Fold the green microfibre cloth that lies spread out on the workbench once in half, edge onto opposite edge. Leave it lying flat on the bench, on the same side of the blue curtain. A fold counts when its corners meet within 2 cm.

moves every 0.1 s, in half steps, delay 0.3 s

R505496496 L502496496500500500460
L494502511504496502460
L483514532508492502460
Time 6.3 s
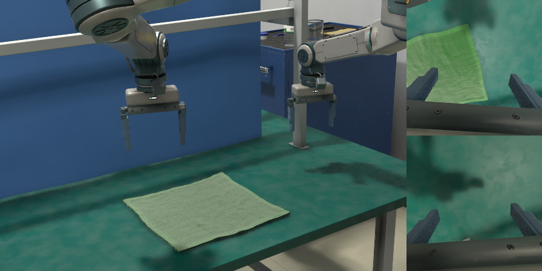C518 R575631655500600500402500482110e624545584 L470604554500600500402500482110e463514470

L469528560512486504500
L457540583516482504460
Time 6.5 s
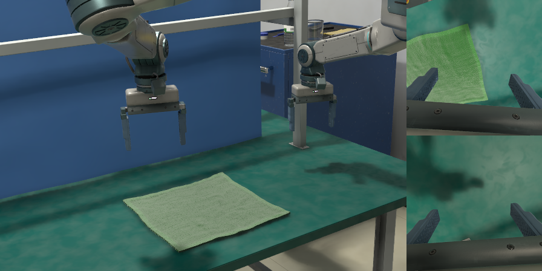C518 R576631655500600500402500482110e624545584 L470604554500600500402500481110e463515470

L450548600518478505464
L448552608519478507500
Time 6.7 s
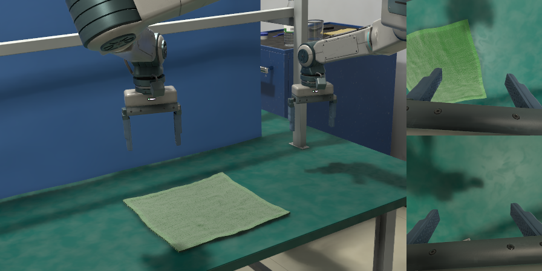C518 R576631655500600500402500482110e624545584 L467606559499600503402500478076e467526469

L448554613520476508500
R504496497 L448554613521476511500
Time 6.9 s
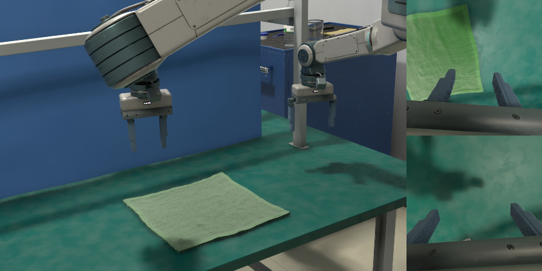C518 R575631655500600500402500482110e624545584 L463610567498600508404501472040e473541473

L448552608520476510500
L449548602520478510500
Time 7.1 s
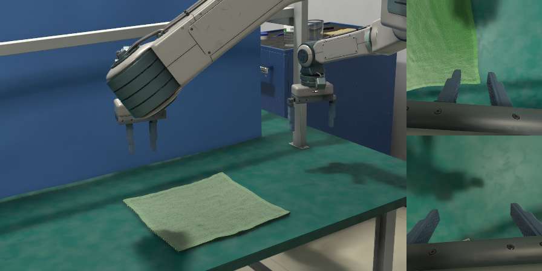C518 R575631655500600500402500482110e624545584 L458615576496599513406501466040e480553480

L454542589517480511500
L461534575513484509500
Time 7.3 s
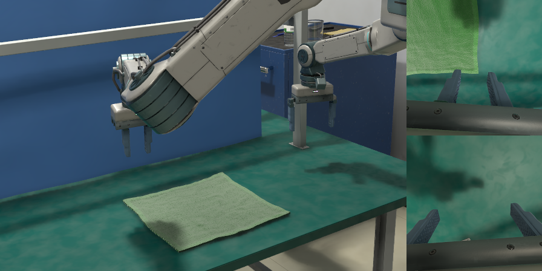C518 R576631655500600500402500482110e624545584 L454620586492598519409501459040e485561489

L473522551510488507500
L485510528
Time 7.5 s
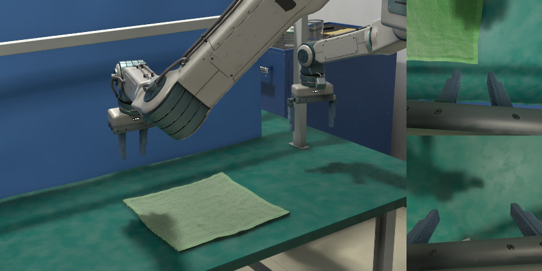C518 R575631655500600500402500482110e624545584 L450624594489597523411501453040e489565497

hold
hold
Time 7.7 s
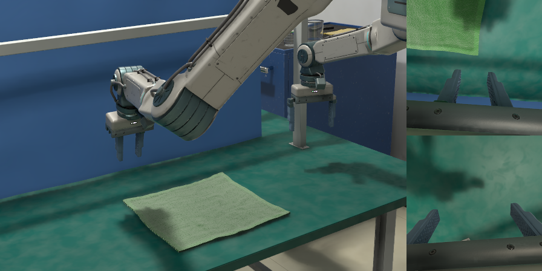C518 R575631655500600500402500482110e624545584 L447627600486596525413501450040e492567503

hold
hold
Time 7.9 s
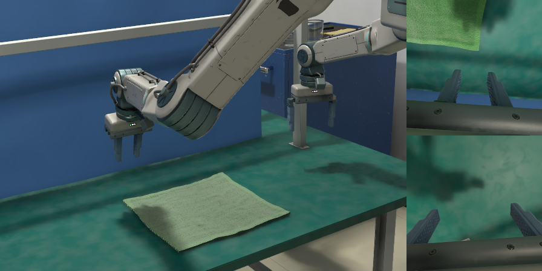C518 R575631655500600500402500482110e624545584 L446628602485595526414500449040e492567504

hold
L503496499
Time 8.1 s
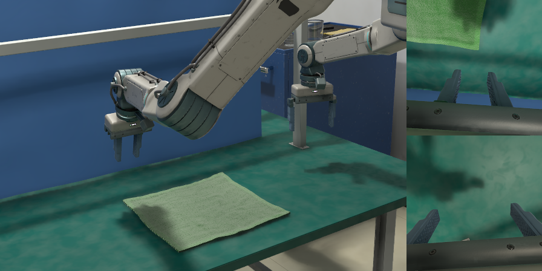C518 R575631655500600500402500482110e624545584 L446628601485595526414500449040e492567504

L504494497
hold
L502492496
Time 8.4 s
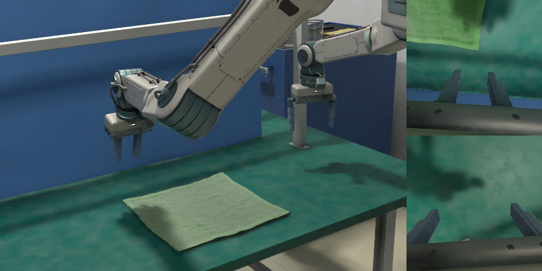C518 R575631655500600500402500482110e624545584 L446628601484595526414500449040e492567504

L502494496
hold
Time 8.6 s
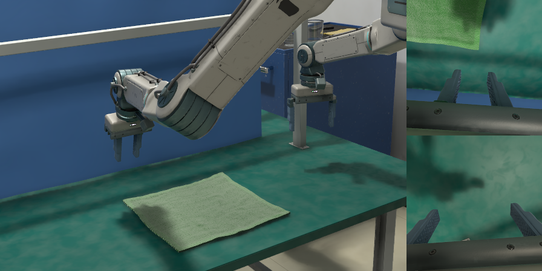C518 R575631655500600500402500482110e624545584 L446628602484595526414500449040e492567504

hold
hold
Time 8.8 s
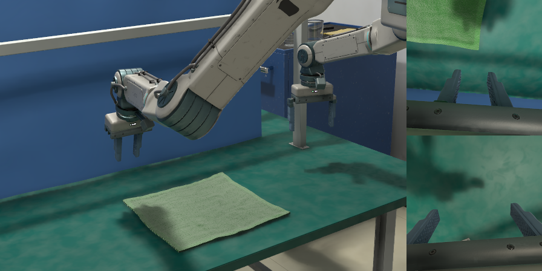C518 R575631655500600500402500482110e624545584 L446627601484595526414500449040e492567504

R505500496e500500504 L503502499
R505514496e500514504 L503516499e502520505
R505534496e500530504 L503534499e503538506
R504548497e500536509 L501548498e503550506
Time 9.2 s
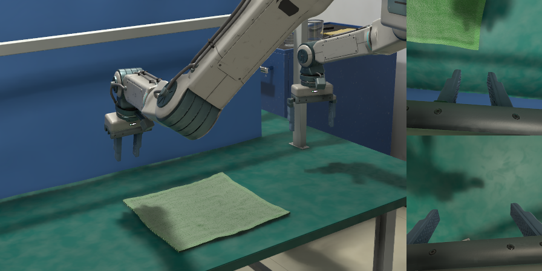C518 R575631655500600500402500482110e624545584 L446627601484595526414500449040e492567504

R504554497e499540511 L501554498e503556506
R504546497e500550504 L501548498e500554504
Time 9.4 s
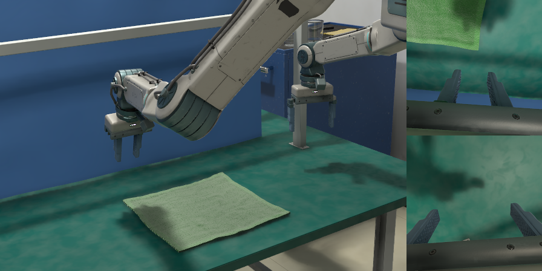C518 R575633655500600500402500482110e624548584 L446629601484595527414500449040e492570504

R505532496e500542500 L503532499e500540504
hold
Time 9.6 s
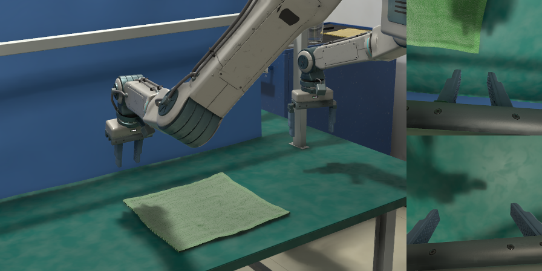C518 R575638655500600500402500482110e624552585 L446634601484595526414500449040e492575504

hold
hold
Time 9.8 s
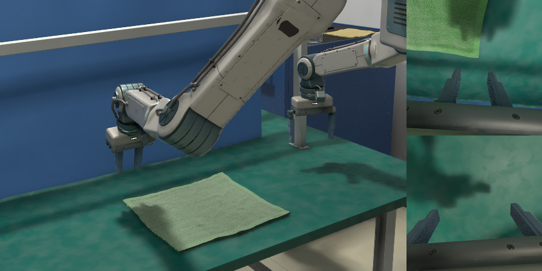C518 R575642655500600500402500482110e624557584 L446639601484595526414500449040e492579504

hold
hold
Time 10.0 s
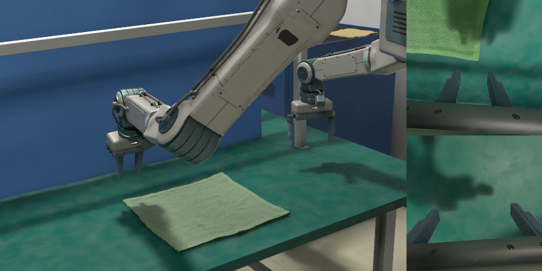C518 R575643655500600500402500482110e624558584 L446640601484595526414500449040e492580504

hold
L499522506498502499500
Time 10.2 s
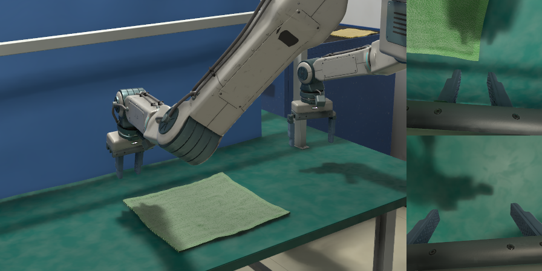C518 R576643655500600500402500482110e624558584 L446640601484595527414500449040e492580504

L496546512496502498500
L493568519493504496500
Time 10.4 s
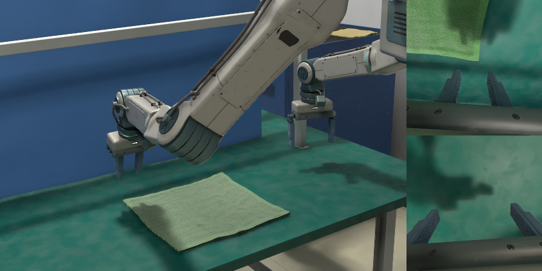C518 R576643655500600500402500482110e624558584 L446640601484595526414500449040e492580504

L492576520493504496500
L493576519493504496500
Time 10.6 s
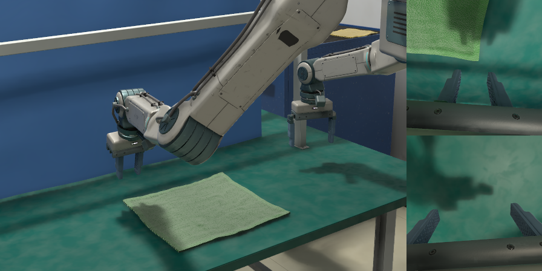C518 R576643655500600500402500482110e624558584 L446642602485595526414500449040e494580507

L495568513494504499492
L498552508
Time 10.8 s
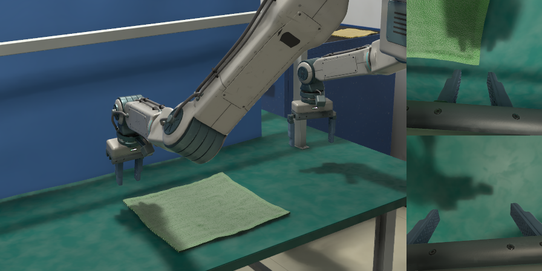C518 R576643655500600500402500482110e624558584 L445648604486596524413500450040e496581513

L501538503500502500482
L504520500
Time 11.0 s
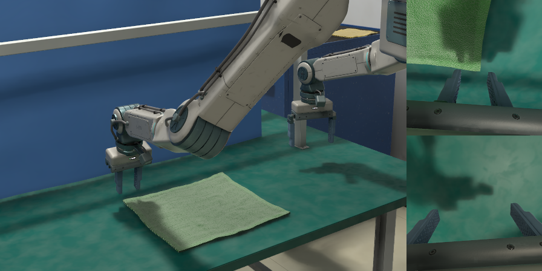C518 R575643655500600500402500482110e624558584 L444655605488597522413500451040e498581519

L510506503500500500486
L514502503
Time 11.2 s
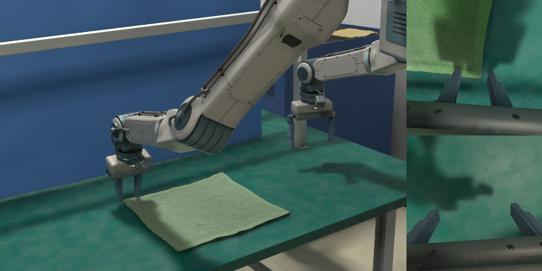C518 R575643655500600500402500482110e624558584 L444660606488597521412500452036e499581522

L515502506500500500494
L517502507500500500494
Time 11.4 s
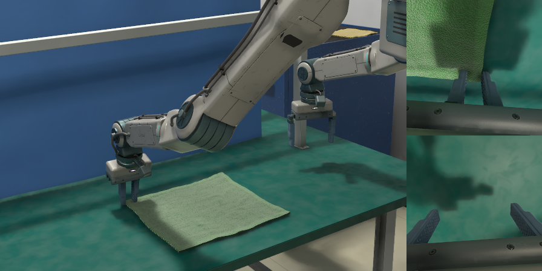C518 R576643655500600500402500482110e624558584 L444662606488597522412500452013e500581523

L517502507
L518502505
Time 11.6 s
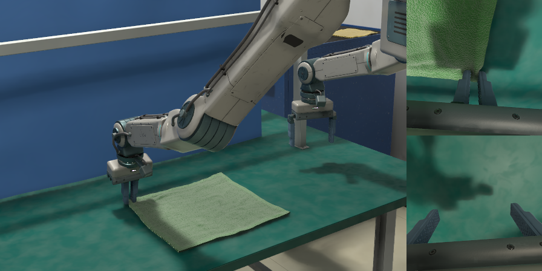C518 R576643655500600500402500482110e624558584 L445662607488597522412500452004e500581523

L516502504
hold
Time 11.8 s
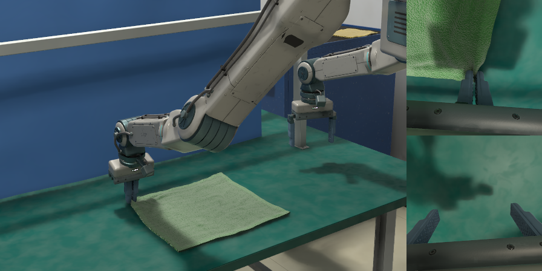C518 R576643655500600500402500482110e624558584 L446661607488597522412500452004e501582523

hold
hold
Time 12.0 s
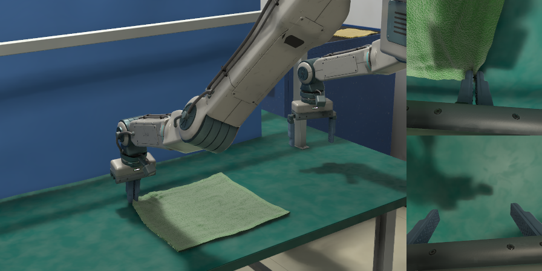C518 R576643655500600500402500482110e624558584 L447661608488597522412499452004e501582523

L507504499
hold
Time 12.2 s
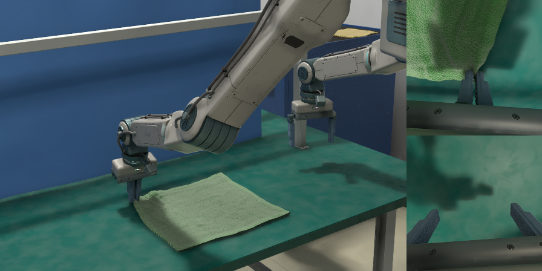C518 R576643655500600500402500482110e624558584 L447662608487597522412499452004e501582523

hold
L514480503
L522458509
L537430519
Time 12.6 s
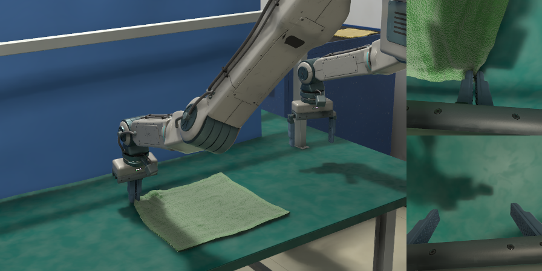C518 R576643655500600500402500482110e624558584 L447662608487597522412499452004e501582523

L553412528
L574408536
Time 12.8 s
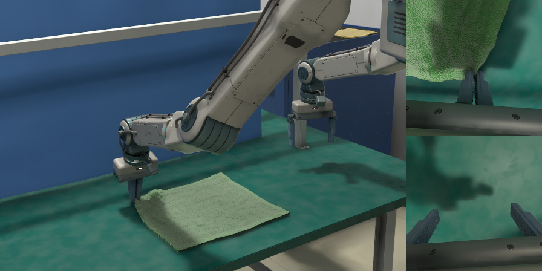C518 R576643655500600500402500482110e624558584 L449659609488597521412500452004e501583522

L587414545
L597430552
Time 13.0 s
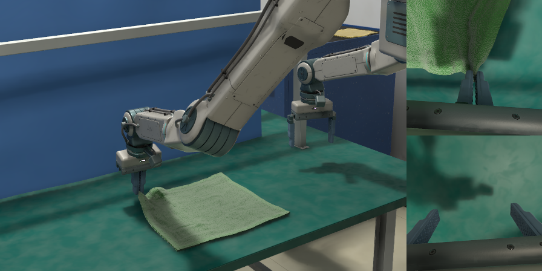C518 R575643655500600500402500482110e624558584 L452653611488597521412500452004e502584520

L603448558
L608468561
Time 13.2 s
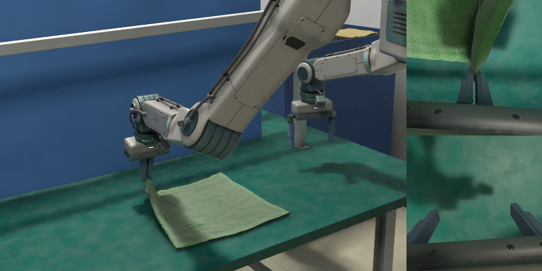C518 R576643655500600500402500482110e624558584 L460645615488597522412500452004e503585520

L612488563
L611510560
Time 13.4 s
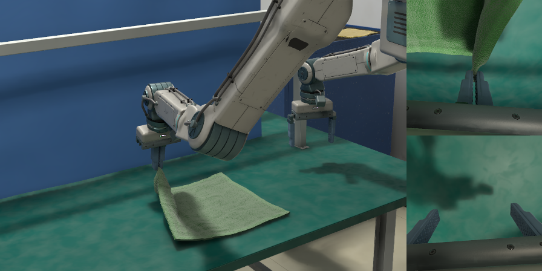C518 R576643655500600500402500482110e624558584 L468640620488597522412500452004e507587523

L609530559
L602548555
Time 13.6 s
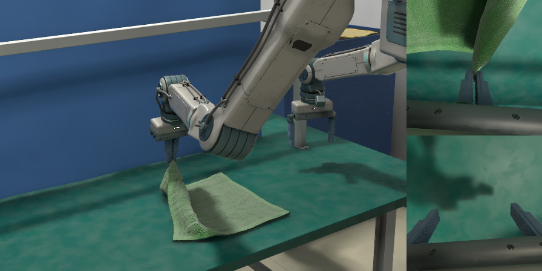C518 R575643655500600500402500482110e624558584 L477639625488597521412500452004e514589527

L593562551
L579566543
